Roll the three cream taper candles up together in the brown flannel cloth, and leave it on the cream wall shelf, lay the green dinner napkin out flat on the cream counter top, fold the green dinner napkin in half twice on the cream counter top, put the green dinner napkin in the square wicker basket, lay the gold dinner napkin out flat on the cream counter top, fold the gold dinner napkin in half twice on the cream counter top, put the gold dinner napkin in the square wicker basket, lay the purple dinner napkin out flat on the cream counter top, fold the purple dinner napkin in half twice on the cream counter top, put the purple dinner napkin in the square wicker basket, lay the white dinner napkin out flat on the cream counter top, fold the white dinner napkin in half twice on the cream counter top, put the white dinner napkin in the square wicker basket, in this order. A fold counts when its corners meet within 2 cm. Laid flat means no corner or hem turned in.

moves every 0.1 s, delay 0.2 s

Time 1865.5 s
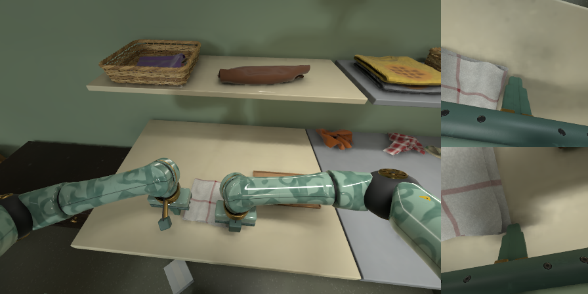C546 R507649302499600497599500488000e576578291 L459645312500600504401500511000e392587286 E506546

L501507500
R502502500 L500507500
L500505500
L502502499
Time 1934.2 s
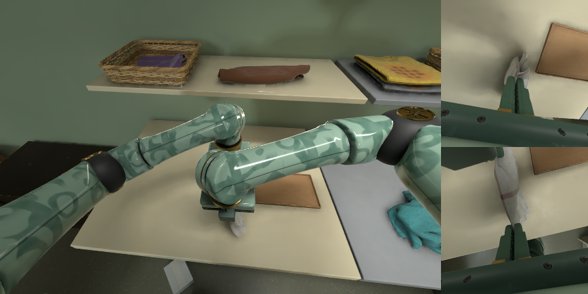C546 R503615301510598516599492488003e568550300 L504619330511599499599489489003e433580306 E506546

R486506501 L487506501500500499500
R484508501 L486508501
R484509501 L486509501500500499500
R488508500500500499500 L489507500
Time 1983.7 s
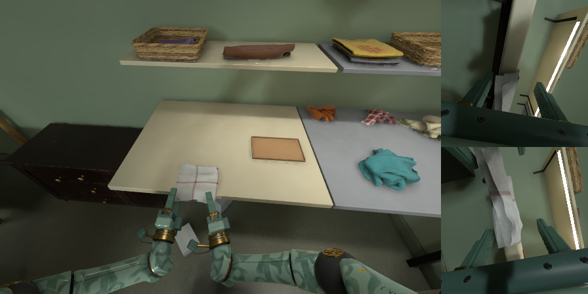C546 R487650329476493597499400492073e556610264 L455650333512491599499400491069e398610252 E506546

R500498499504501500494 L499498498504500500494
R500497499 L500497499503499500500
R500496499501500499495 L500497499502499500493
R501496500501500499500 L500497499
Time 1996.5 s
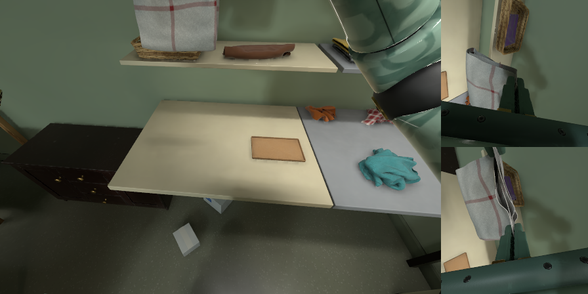C546 R490504352475538589504409540003e559529301 L458505353510541591504409541003e402532308 E506546

B501500500
B503500500
B506500500
B509500500
B512500500
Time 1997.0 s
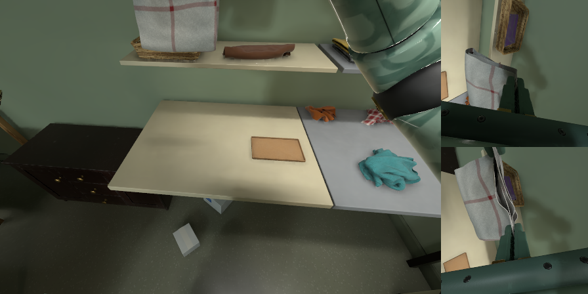C546 R490504352475538589504409540003e559529301 L458505353510541591504409541003e402533308 E506546

B514500500
B516500500
B519500500
B521500500
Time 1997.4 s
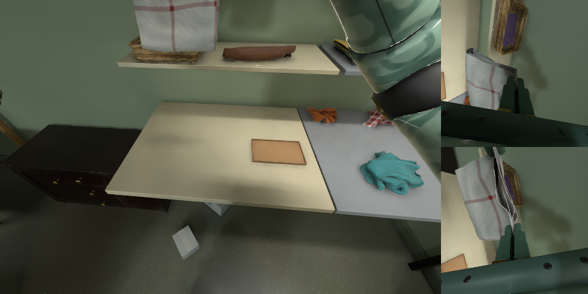C546 R490504352475538589504409540003e559529301 L458505353510541591504409541003e401533308 E506546

B523500500
B525500500
B525500499
B526500499
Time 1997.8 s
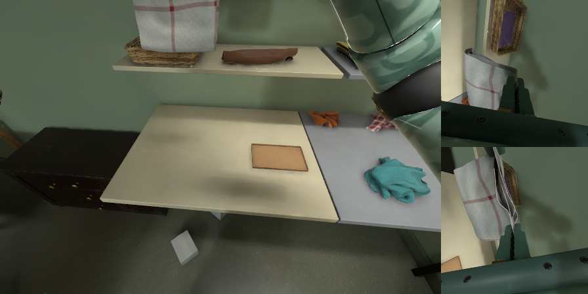C546 R490504352475538589504409540003e559529301 L458505353510541591504409541003e401533308 E506546

B527500500
B527500500
B526500500
B526500500
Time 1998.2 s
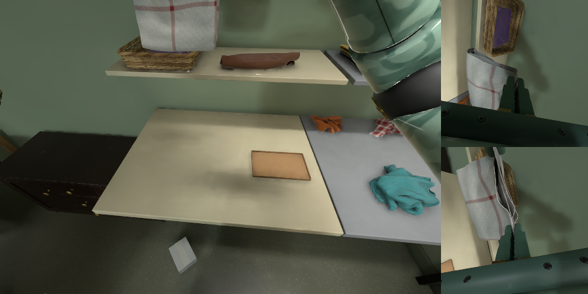C546 R490504352475538589504409540003e559529301 L458505353510541591504409541003e401533308 E506546

B525500500
B524500500
B523500500
B521500500
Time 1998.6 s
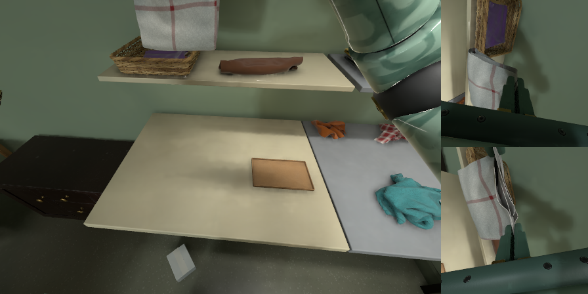C546 R490504352475538589504409540003e559529300 L458505353510541591504409541003e401533307 E506546

B519500500
B517500500
B514500500
B511500500
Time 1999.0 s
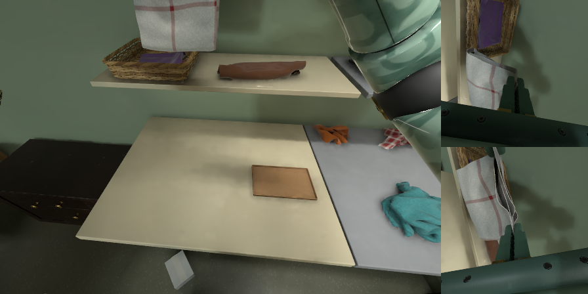C546 R490504352475538589504409540003e559529300 L458505353510541591504409541003e401533307 E506546

B509500500
B506500500
B503500500
B501500505
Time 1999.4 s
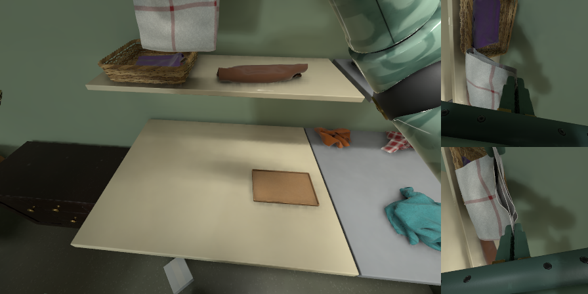C546 R490504352475538589504409540003e559529301 L458505353510541591504409541003e401533307 E506546

B500500518
B500500536
B500500551
B500500560
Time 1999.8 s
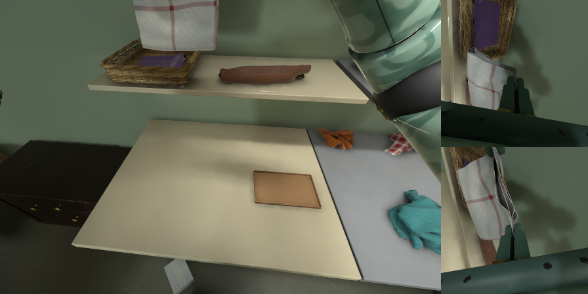C546 R490504352475538589505409540003e559529301 L458505353510541591504409541003e401533308 E506546

B500500562
B500500559
B500500549
B500500534
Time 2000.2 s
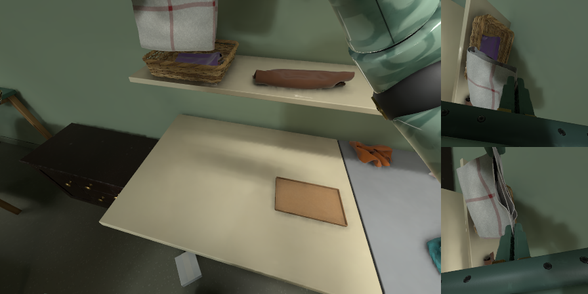C546 R490504352475538589504409540003e559529300 L458505353510541591504409541003e402533307 E506546

B500500516
hold
hold
hold
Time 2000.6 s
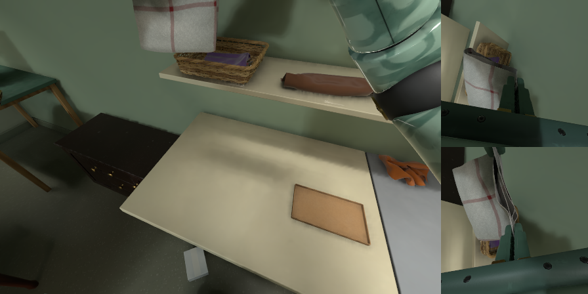C546 R490504352476538589504409540003e560529301 L458505353510541591504409541003e402533308 E506546

hold
hold
hold
hold
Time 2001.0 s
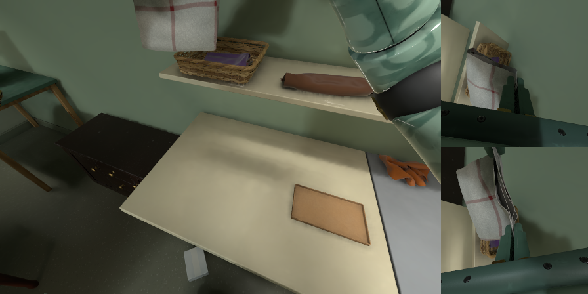C546 R490504352475538589504409540003e559529301 L458505353510541591504409541003e402533308 E506546

hold
hold
hold
hold
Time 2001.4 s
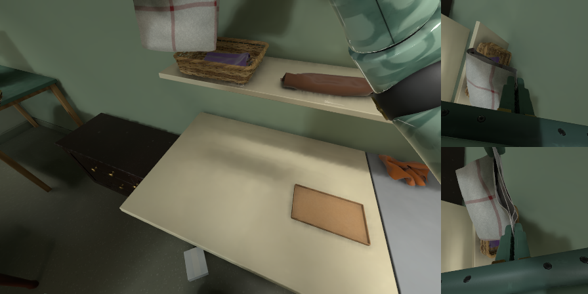C546 R490504352475538589504409540003e559529301 L458505353510541591504409541003e401533308 E506546

hold
hold
hold
hold
hold
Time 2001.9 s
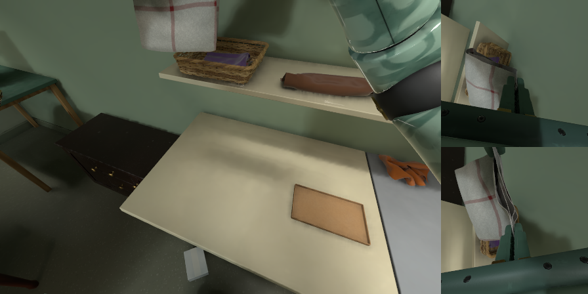C546 R490504352475538589504409540003e559529301 L458505353510541591504409541003e401533308 E506546

hold
R502499502501501500500 L502499502501501500500
R504498505502502500500 L504499506502503500500
R506498510502503499500 L506499513502503499500
R508498514503504499500 L508498518503504499500
R511497517504505499500 L511497522504504499500
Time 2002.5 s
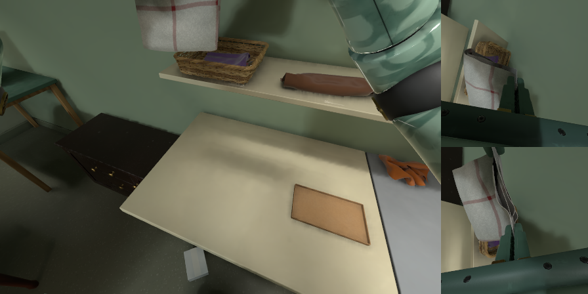C546 R491504353477537590505408539003e560529301 L459505355512540591505408539003e403534308 E506546

R513497520504505499500 L513497525504504499500
R514497522503505500500 L515497528504505500500
R514497523504505500500 L515496530504505500500
R513497524504505499500 L515496531505505499500
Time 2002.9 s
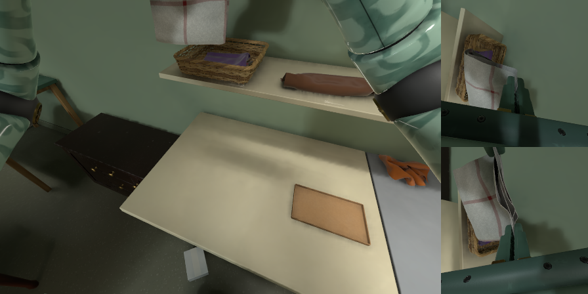C546 R496503361484533593506406535003e560530301 L463504364518536592506407535003e410541312 E506546

R513497524504504499500 L515497530505505499500
R512497523504504499500 L514498529504505499500
R512498522504504500500 L513498527504504499500
R511499521503504499500 L512498525504504499500
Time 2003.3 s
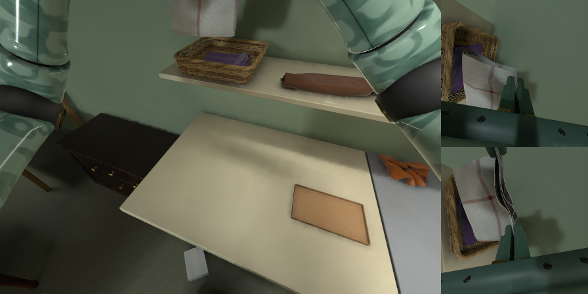C546 R502502371491529595507405530003e561530301 L470503378525531592508405530003e417544313 E506546

R510500521503503499500 L512500524504504499500
R509502521503503499500 L511502525504503499500
R509505522503503499500 L511504525504503498500
R509506522503503499500 L511505525503503498500
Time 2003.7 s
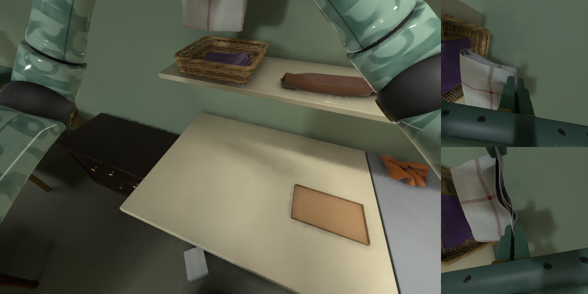C546 R507502381496525597508403525003e561530301 L475503390531527591508404525003e421544314 E506546

R509506522503502499500 L511506524503503499500
R509507521503502499500 L511507523504503499500
R509508520503503499500 L510507523504502499500
R508508519503503499500 L510507522503502499500
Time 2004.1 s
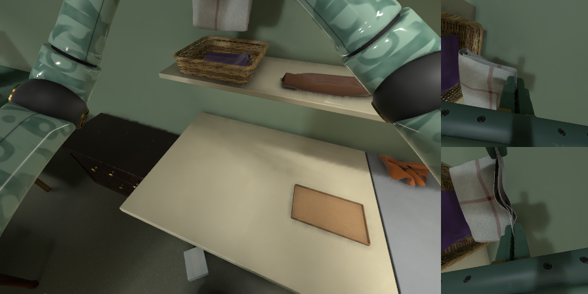C546 R511504391501521598507402521003e560530301 L480505401535522591508403521003e425544315 E506546

R508507519503502499500 L509506521503503499500
R508507519503502500500 L509507520503503498500
R508508519503502499500 L509508520503502498500
R508509518503501499500 L510508520
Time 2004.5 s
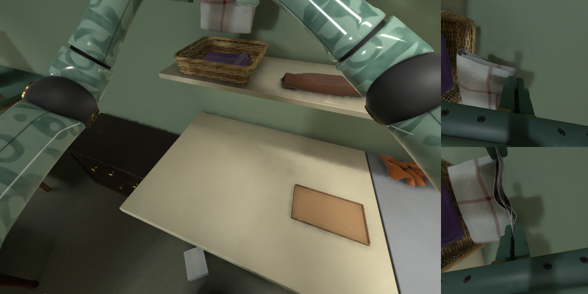C546 R515508400505517598506402517003e558531301 L485509411539518590508402516003e430544316 E506546

R508508517503501499500 L509507519502501499500
R506506513502502499500 L508505514503502499500
R503504508502501499500 L505503510
R501501503
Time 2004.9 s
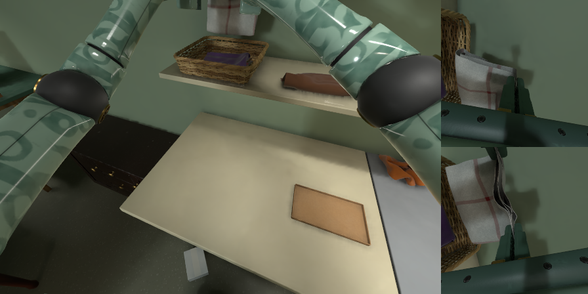C546 R519512409508513599506401513003e555532301 L488513420541515590506401513003e436541316 E506546

L500499500501500499500
hold
hold
hold
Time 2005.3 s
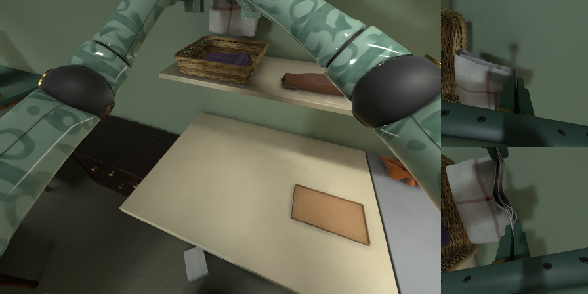C546 R520513411509511599505401511003e553532301 L490514423542512590505401511003e439540316 E506546

hold
hold
R499499499 L500498498
hold
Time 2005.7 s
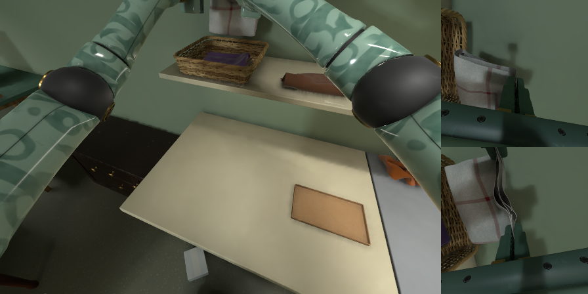C546 R520513411509512599505401511003e553532301 L490514423542512590505401511003e439540316 E506546

hold
hold
R501502500501502500500 L501502501501501500500
R501506502501503500500 L502506504501503500500
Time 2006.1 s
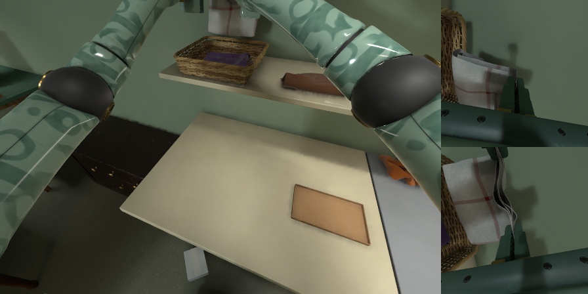C546 R520513411509512599505401511003e553532301 L490514423542512590505401511003e439540316 E506546

R501511504502503499500 L503511507501503499500
R501514504502503499500 L503513508502503499500
R502515504502503500500 L503515507502503499500
R502514503502503500500 L503515506501503499500
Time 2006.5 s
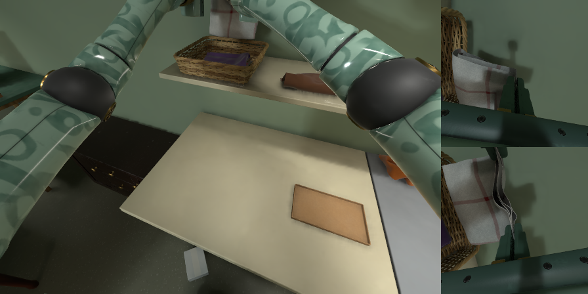C546 R520516412512510599505401510003e552533301 L490516425545511589505401510003e440540316 E506546

R501514502501502499500 L502514503501502500500
R501513501 L501513501
R500512500 L500513501500500500500
R500512500 L501512501
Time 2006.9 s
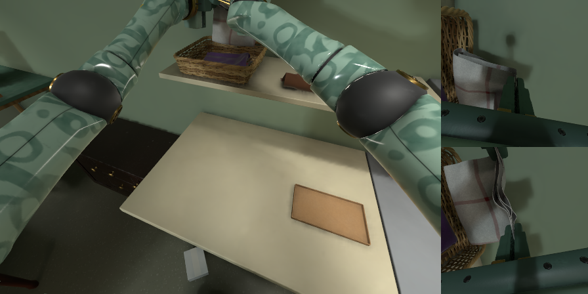C546 R521522414516508598504400507003e550537301 L492523428549509587504400507003e442542315 E506546

R500510500 L501510500
R500509500 L500509499
R500507498497500502500 L499507498497500502500
R500506497493499504500 L499506496493499504500
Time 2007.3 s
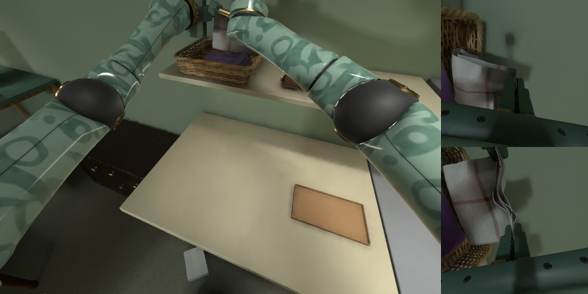C546 R521528415516508598504400508003e550540302 L492529428549509587504400508003e441545315 E506546

R499505496490498505500 L499505494491499505500
R499506494489498505500e501492501 L498505493489498505500
R498506494489498506500 L497506492489498506500
R498506494489499506500 L497506492489498506500
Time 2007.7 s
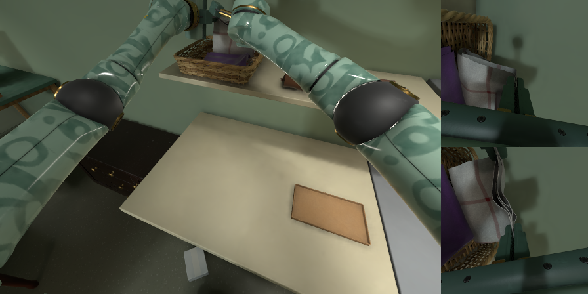C546 R521531414514518597509402516003e551540302 L491532427547518586509402516003e441544315 E506546

R497506493488499506500 L496506492489499506500
R497506492489499505500 L497507491489499506500
R497507491489499505500 L497507490489499506500
R497508491489499505500 L497508491489499505500
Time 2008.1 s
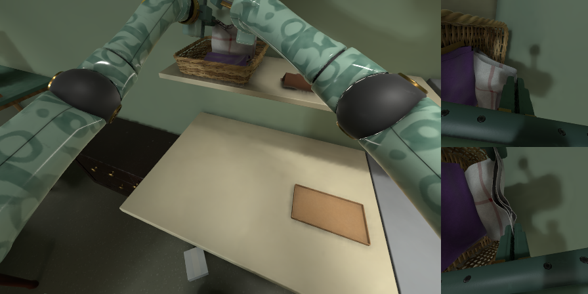C546 R520534411510535593517407533003e550537301 L490535424543536583517407532003e442540315 E506546

R498506493490499505500 L497505493490500505500
R498504495492500504500 L498504494492500504500
L499502496495500502500
hold
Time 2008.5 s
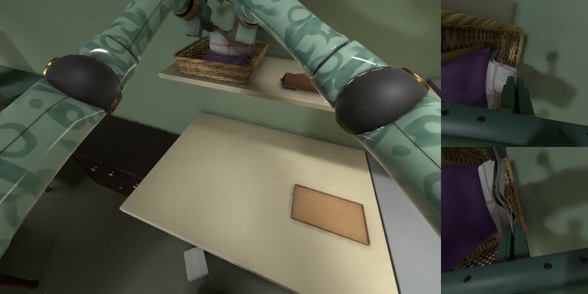C546 R518537408505549587523415547003e549535301 L489538421538552576523415546003e445534315 E506546

hold
L500499499
hold
hold
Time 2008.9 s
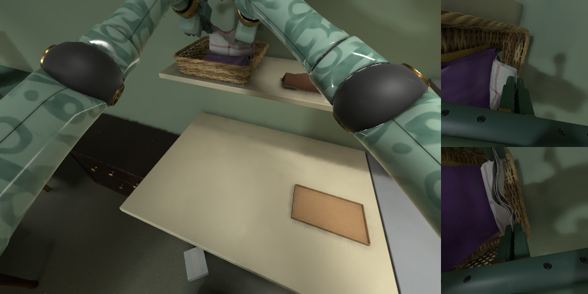C546 R518538408504552585525417550003e547534301 L488539420537556574525417550003e447531314 E506546

hold
R500500499499500500500 L499500499
R499502497496499502500 L498502497497499502500
R498505494494499503500 L498505494494499503500
R498507491492499504500 L498507490492499504500
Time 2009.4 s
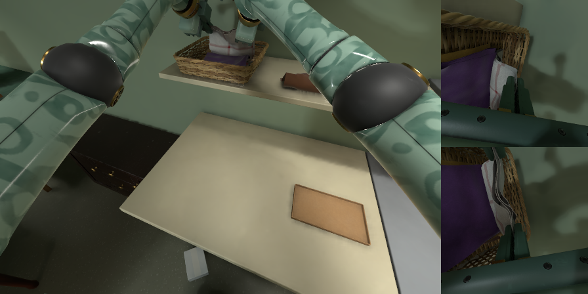C546 R518538408504553585525418551003e547534301 L488539420537556574525417551003e447531314 E506546

R497509490491499504500 L497509488491499504500
R496509491491499504500 L495508489492499504500
R496508491492499503500 L495508490493499504500
R496507491493498503500 L496508491493499503500
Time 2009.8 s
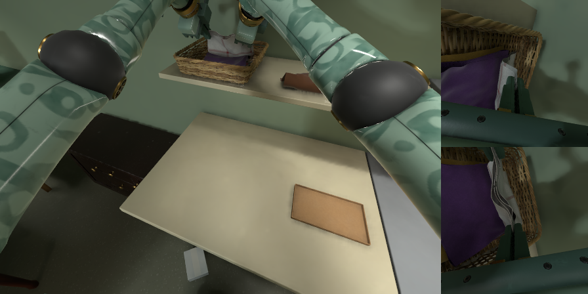C546 R517542405499563578529426560003e546533301 L487542416532567567529425560003e450528313 E506546

R497507491494498503500 L497507490493498503500
R498507492494499503500 L498507490494499503500
R498507492494499502500 L496507490494499503500
R496506492494499502500 L495507491495499502500
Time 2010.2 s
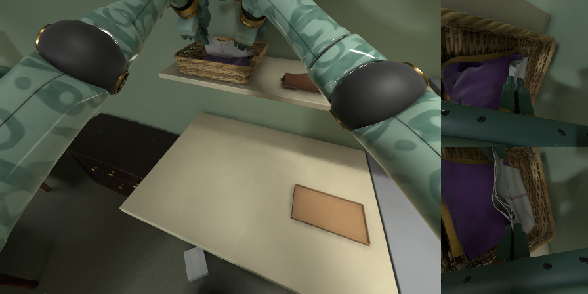C546 R515545401495570571531433568003e546533301 L485546412527574561531433568003e452525312 E506546

R497506493495499502500 L496505491495499502500
R498505493496499502500 L497506492495499502500
R499504493496500502500 L499503493496500502500
R498502494496500501500 L498503493497500502500
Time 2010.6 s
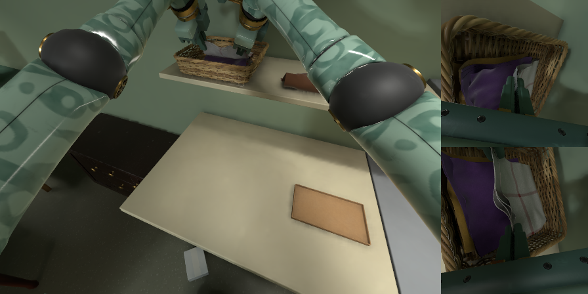C546 R514548398491575565531440573003e546533301 L483549409524580555532440573003e451527313 E506546

R497502494497500501500 L497502494497500501500
R497502494497500501500 L497503494496500501500
R499502494496500502500 L499501494496500501500
R499501495496500502500 L499501494497500502500
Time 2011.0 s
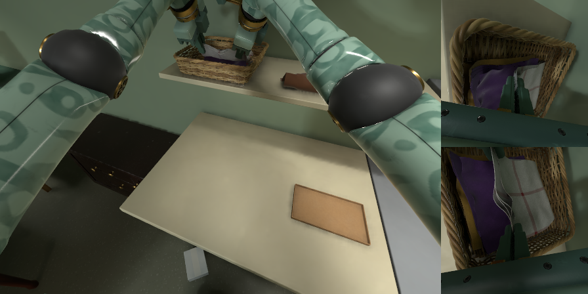C546 R513550396490578562533444576003e546534301 L482550407522583551533444576003e451527313 E506546

R499500496497500501500 L497501495498500502500
hold
L499500498
hold
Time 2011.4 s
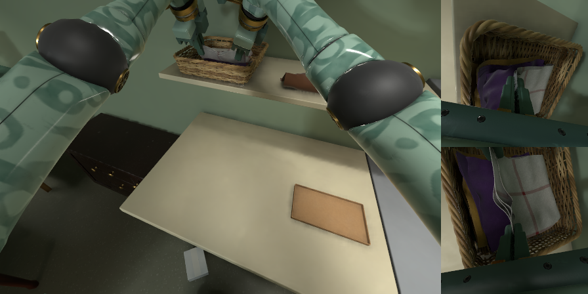C546 R512550395488581558534449579003e545533301 L481551405520585548534448578003e452524312 E506546

hold
hold
R499500498 L500499498499499500500
R499500496499499501500 L500499497498499500500
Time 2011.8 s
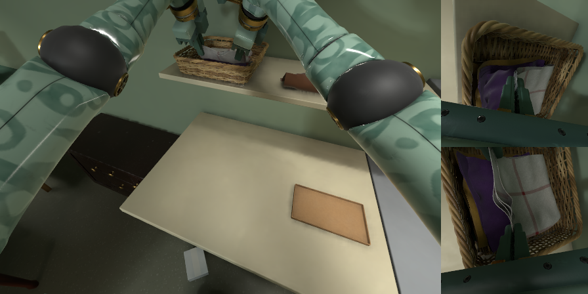C546 R512550394488581558534449579003e544533300 L481551405520585548534448578003e451526312 E506546

R499499494498498501500 L499498494498499500500
R498498494498498501500 L497499492498498501500
R497499495 L495500493
R498499496499499500510 L497499494499499500509
